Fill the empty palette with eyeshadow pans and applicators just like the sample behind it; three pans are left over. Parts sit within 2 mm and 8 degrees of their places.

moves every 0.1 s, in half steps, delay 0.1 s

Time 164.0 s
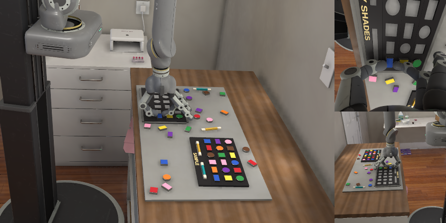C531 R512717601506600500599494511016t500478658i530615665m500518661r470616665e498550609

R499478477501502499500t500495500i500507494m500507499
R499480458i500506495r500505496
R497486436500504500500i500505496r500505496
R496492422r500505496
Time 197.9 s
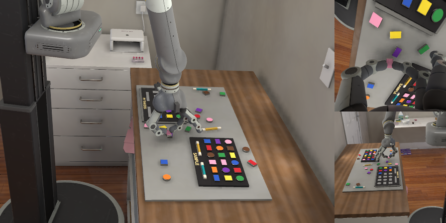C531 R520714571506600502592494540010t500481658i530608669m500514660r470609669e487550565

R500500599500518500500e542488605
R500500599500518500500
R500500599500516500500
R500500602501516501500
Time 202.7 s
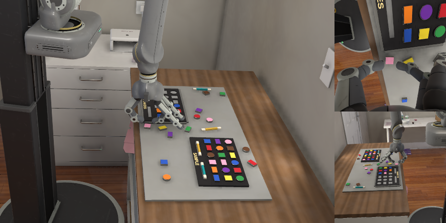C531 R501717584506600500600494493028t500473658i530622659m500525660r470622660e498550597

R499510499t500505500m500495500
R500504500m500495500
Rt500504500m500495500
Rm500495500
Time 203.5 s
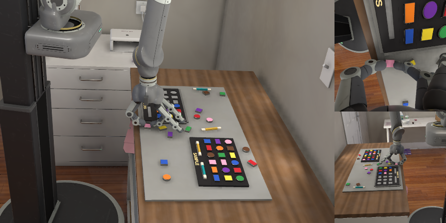C531 R501720584506600500600494493017t500478658i530624657m500518661r470621660e500553599

R500496500t500503499i500493506m500496498r500497502
R499488499i500494505r500498502
R500482503i500493505
R505478521500498500500r500502498
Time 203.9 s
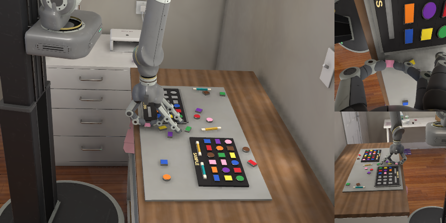C531 R501719584506600500600494493016t500478658i530618663m500517660r470614666e499552598

R510478542500494500500
R518482569500490500500i500496503r500501499
R521490588500488500500
R524496597500488500500
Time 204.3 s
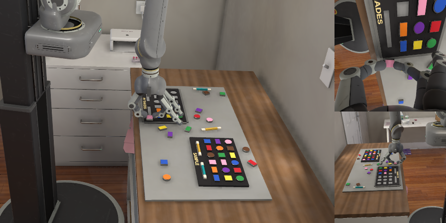C531 R504714595506600500600494498016t500478658i530611668m500518660r470611668e495546607

R523500595500488500500
R521504586500488500500
R516508570500490500500i500501499
R513514548501492499500
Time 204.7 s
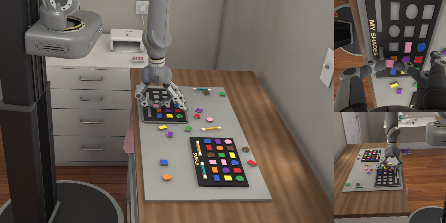C531 R509714615506600500600494507016t500478658i530609669m500518660r470611668e494547620

R508516529
R505510513i500498501
hold
R499500499
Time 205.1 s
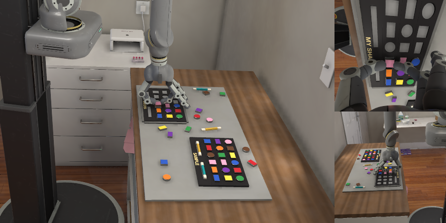C531 R510717621506600501599494510016t500478658i530609669m500518660r470611668e495549624

hold
hold
R500504500t500502499i500501499m500497499r500505496
R500508500i500503498r500506495
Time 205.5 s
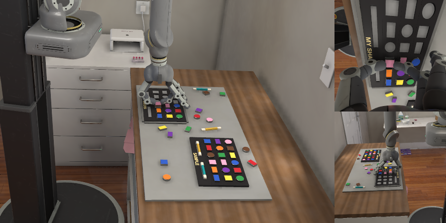C531 R510717621506600501599494510016t500478658i530608669m500518660r470611668e496550624

R500510500i500505497m500498500r500507495
R500508500t500501499i500505496r500508494
Ri500505497
Ri500504497m500498499r500505496
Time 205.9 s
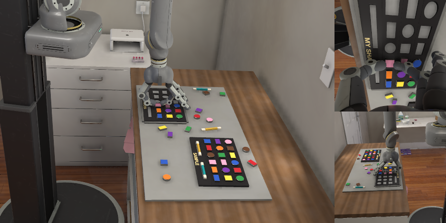C531 R510719621506600501599494510016t500478658i530613666m500518661r470616664e497551625

Ri500504498r500503497
Ri500502498
Ri500501499m500499499
Ri500499501r500502498
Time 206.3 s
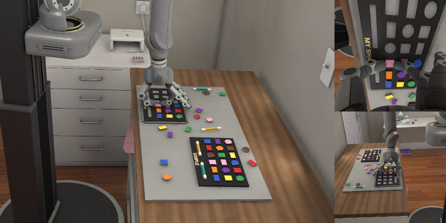C531 R510719621506600501599494510016t500478658i530617663m500518661r470616664e497551625

R500502500t500499500i500499501m500501500r500503498
R500500500t500497500m500502500
R500494500m500503500
R499486499t500498500i500502498m500504500r500504496
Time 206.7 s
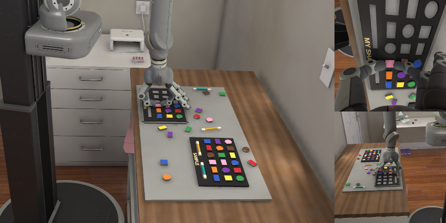C531 R510719621506600501599494510019t500477658i530616664m500519661r470616664e496551625

R501480501499498501500t500498500i500505496m500505500r500506495
R519476512499494501500t500498500i500507494r500505496
R540478527500490500500t500498500i500506495r500508493
R561484543500484500500i500504496
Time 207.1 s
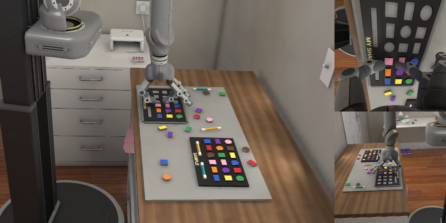C531 R513714623506600500599494513026t500475658i530621660m500524661r470621661e494547620

R578490554500478500500i500503498
R587496560500478500500
R587500560500478500500r500503497
R585500561503476500500
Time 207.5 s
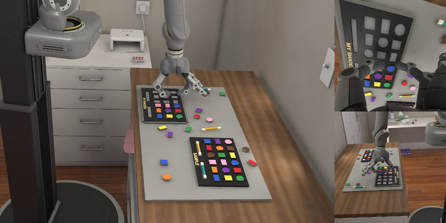C531 R530712635506600501596494528027t500474658i530625657m500524661r470622659e499551614

R585500561503476500500
R587500560501478499500m500500499e532544489
R584500560501478499500e531548496
R574504553501480499500e528548502
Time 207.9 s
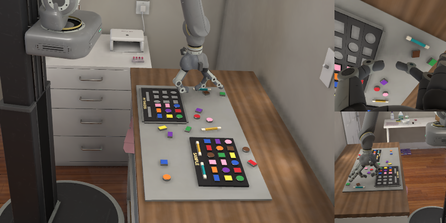C531 R548712648505600503589495544027t500474658i530625657m500524660r470622659e506561611

R561510543500484497500e523544508
R542510531500488497500e516532509
R525506518501492499500r500504496
R512502508
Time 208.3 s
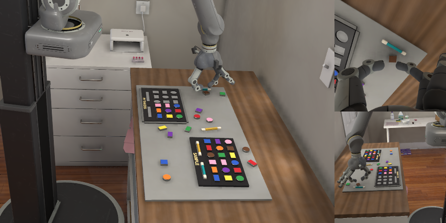C531 R560714657505600503584494554027t500474658i530625657m500524660r470622659e510569613

hold
hold
hold
R499512499500502500500
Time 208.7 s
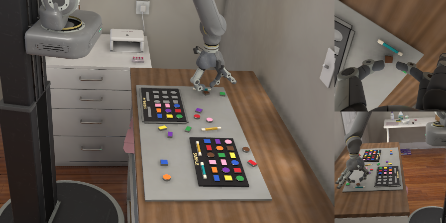C531 R561714657505600504583494555027t500474658i530625657m500524660r470622659e510570613

R499524499
R500524500500502500500
R500518500t500504500m500496500r500502498
R500510500t500505500m500495500
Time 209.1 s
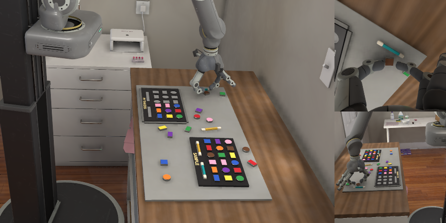C531 R561719657505600504584494554027t500474658i530625657m500524660r470622659e511573614

hold
Rt500504500m500495500r500503497
R499500499t500503500m500495500
Rt500503500m500495500
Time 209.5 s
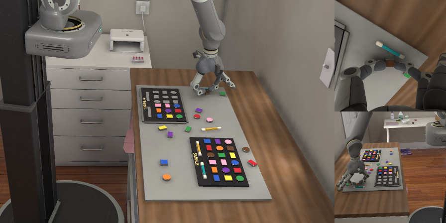C531 R561720657505600504584494554017t500478658i530625657m500518660r470621660e512573614

Rt500500499m500498499
Ri500496503m500497497r500501499
Ri500494505r500498501
R500496500t500503498i500493506m500496498r500497502
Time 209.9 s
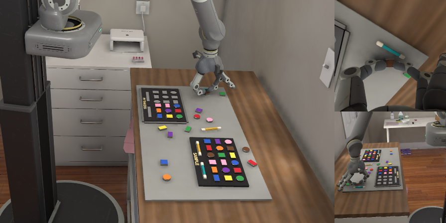C531 R561720657505600504584494554017t500478658i530622659m500517660r470620662e512573614

R500488500i500492506r500498501
R496480499i500492506m500497500r500501499
R481478491500508500500
R461478483500516500500i500494504m500496499r500504497
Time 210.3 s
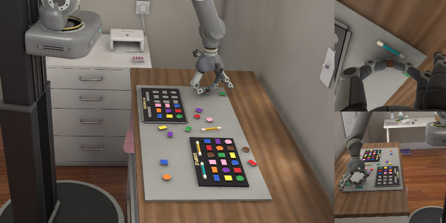C531 R560717657505600504585494553016t500478658i530613666m500518660r470612668e510569613

R437482474500524500500
R417488466499532501500
R410494462499536501500
R411500463500534500500
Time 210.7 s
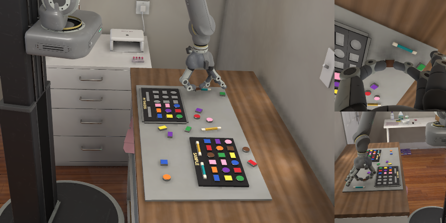C531 R545713650506600502594494534016t500478658i530609669m500518661r470612667e503558617

R421504467500530500500
R434508474499526501500
R454514482499518501500
R473518488499510501500
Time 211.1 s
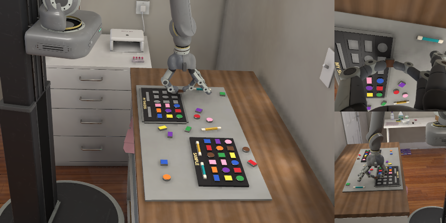C531 R529715644506600501599493513016t500478658i530609669m500518661r470613667e498553624

R487512493
hold
hold
hold
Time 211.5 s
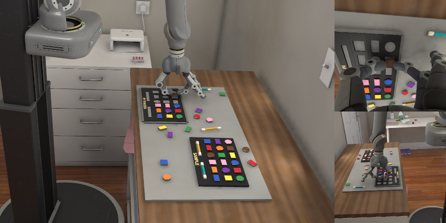C531 R527717642506600500599494511016t500478658i530609669m500518661r470613667e498553626

R501504501t500503499m500495497
R500508500500502500500
R500508500
R500506500
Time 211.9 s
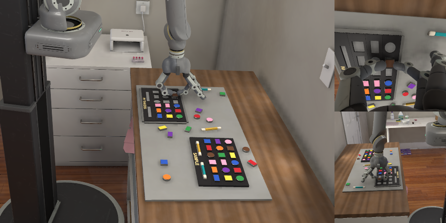C531 R527718642506600500599494510016t500478658i530609669m500517660r470613667e499554626

R500504500
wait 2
Rt500502499m500496498r500502498
R500502500t500501500m500499500r500501499
R500500500t500499500m500501500r500501500
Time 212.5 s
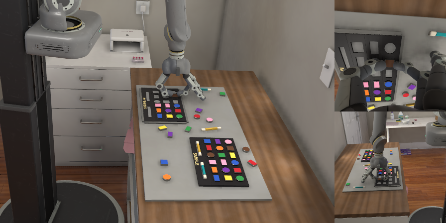C531 R527719643506600500599494510016t500478658i530609669m500517660r470612667e499555627

R500494500t500498500m500502500
R499486499t500497500m500503500
R500480500500498500500t500501500i500516488m500499500r500514489
R510476507500486500500t500504499i500513490m500496499r500510492
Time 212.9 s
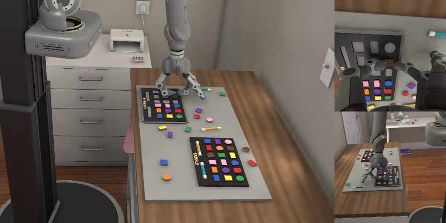C531 R527717642506600500599494510020t500476658i530609669m500519660r470612667e498553626

R519478515501472499500t500504500i500513490m500498500r500510492
R530486520503456500500t500503499i500504497m500498499r500503497
R538492527501444501500t500502500i500503497m500501500r500505496
R543496530500438500500t500501500r500504496
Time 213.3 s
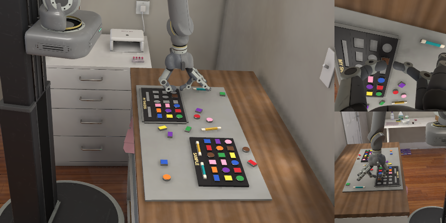C531 R532713646506600503593493535014t500480658i530624658m500516660r470621660e500553617

R545498531501438499500
R545500531501438499500r500501499e527534451
R543500530501438499500
R543500530503438500500
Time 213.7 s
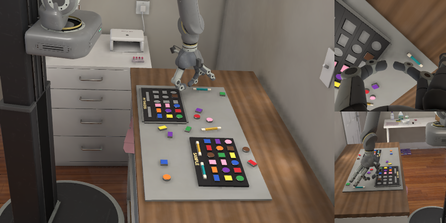C531 R541712653504600505566493574014t500480658i530624657m500517660r470625657e506561608

R542500531503438500500
R542500531503438497500
R542502531503440497500
R538506527501446499500
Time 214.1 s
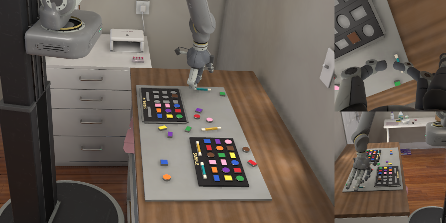C531 R551712660502600509525491596014t500480658i530624657m500517660r470624657e511570603

R532512522501454499500
R522510515501468499500
R513506509501480499500
R506504505
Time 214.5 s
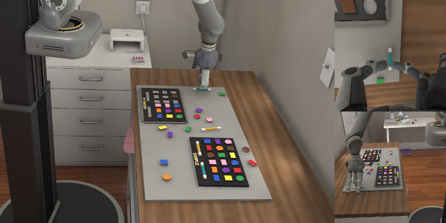C531 R557714665499600509495491599014t500480658i530624657m500517660r470624657e513577602

R501502501500498500500
hold
hold
R499512499500502500500
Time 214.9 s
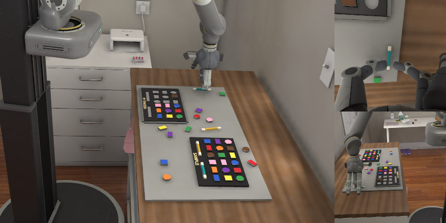C531 R557715665499600510492490599014t500480658i530624657m500517660r470624657e514577602

R499524499500504500500
R497524500
R499516501t500504500m500496500
R500508500t500505500m500495500
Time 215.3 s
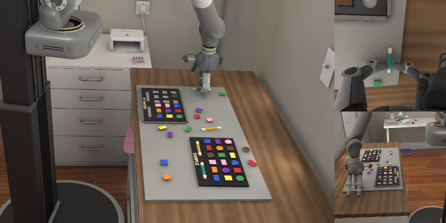C531 R557719665499600509494490599014t500480658i530624657m500517660r470624657e515580604

R501504499t500505500
Rt500504500m500495500
Rt500504500m500495500
Rt500504500m500495500
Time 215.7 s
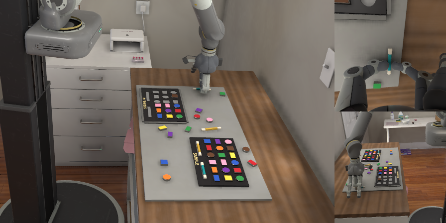C531 R557720665499600510494490599003t500486658i530624657m500512660r470624657e515581604

Rt500504500m500496500
Rt500500498i500498502m500498498r500498502
Rt500500498i500496504r500495504
R500498500i500495504
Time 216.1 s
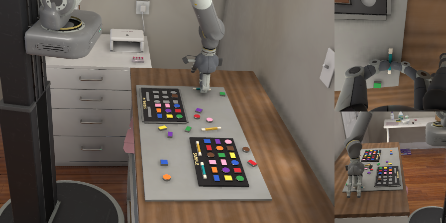C531 R557720665499600510494490599001t500486659i530624657m500510661r470624658e515581604

R500488500i500493505r500496503
R497480497500502500500i500494505r500495504
R483476484500514500500
R464476466500528500500
